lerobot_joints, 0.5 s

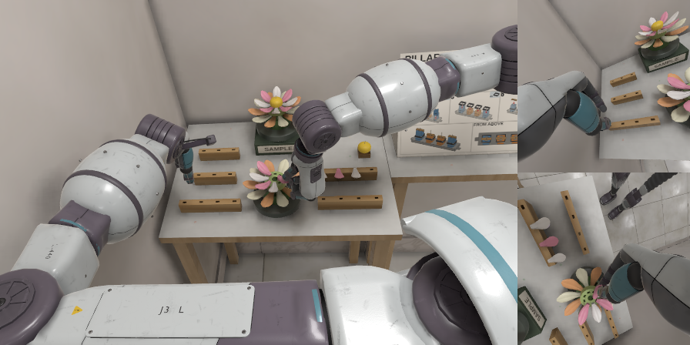R joints 97 9 -96 101 71 -73 -105, 600 235 128, 67 36 -65, -66 -12 -74, 0, tips 21 47 153, 25 68 156, 9 55 81. L joints 108 78 -104 106 -115 47 -141, 683 480 170, 0 0 -100, -100 0 0, 5, tips 21 -40 153, 24 -76 155, 8 -55 93. Torso joints 526. Base. Camera -100 410 928, 68 -10 -72, -25 -96 -11
{"right_j1.pos": 97.1, "right_j2.pos": 9.1, "right_j3.pos": -96.0, "right_j4.pos": 101.2, "right_j5.pos": 70.9, "right_j6.pos": -72.6, "right_j7.pos": -105.0, "right_grip.pos": 0, "right_thumb_x.pos": 21.3, "right_thumb_y.pos": 47.3, "right_thumb_z.pos": 153.4, "right_index_x.pos": 24.5, "right_index_y.pos": 67.5, "right_index_z.pos": 155.8, "right_middle_x.pos": 8.8, "right_middle_y.pos": 54.8, "right_middle_z.pos": 81.0, "left_j1.pos": 108.3, "left_j2.pos": 78.3, "left_j3.pos": -104.3, "left_j4.pos": 106.0, "left_j5.pos": -115.3, "left_j6.pos": 46.8, "left_j7.pos": -141.2, "left_grip.pos": 5, "left_thumb_x.pos": 21.2, "left_thumb_y.pos": -39.5, "left_thumb_z.pos": 153.1, "left_index_x.pos": 23.6, "left_index_y.pos": -76.1, "left_index_z.pos": 154.8, "left_middle_x.pos": 8.3, "left_middle_y.pos": -54.6, "left_middle_z.pos": 93.1, "t1.pos": 526.1, "forward.pos": 0.0, "left.pos": 0.0, "turn_left.pos": 0.0}

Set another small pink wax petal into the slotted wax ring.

{"right_j1.pos": 96.6, "right_j2.pos": 8.9, "right_j3.pos": -96.6, "right_j4.pos": 101.3, "right_j5.pos": 69.5, "right_j6.pos": -72.3, "right_j7.pos": -103.9, "right_grip.pos": 0, "right_thumb_x.pos": 23.0, "right_thumb_y.pos": 55.0, "right_thumb_z.pos": 151.0, "right_index_x.pos": 25.0, "right_index_y.pos": 60.8, "right_index_z.pos": 154.0, "right_middle_x.pos": 8.8, "right_middle_y.pos": 55.3, "right_middle_z.pos": 80.7, "left_j1.pos": 108.3, "left_j2.pos": 78.3, "left_j3.pos": -104.3, "left_j4.pos": 106.0, "left_j5.pos": -115.4, "left_j6.pos": 46.8, "left_j7.pos": -141.2, "left_grip.pos": 4, "left_thumb_x.pos": 21.1, "left_thumb_y.pos": -39.6, "left_thumb_z.pos": 153.1, "left_index_x.pos": 24.2, "left_index_y.pos": -75.4, "left_index_z.pos": 154.9, "left_middle_x.pos": 8.0, "left_middle_y.pos": -53.8, "left_middle_z.pos": 92.5, "t1.pos": 526.1, "forward.pos": 0.1, "left.pos": -0.1, "turn_left.pos": 0.0}
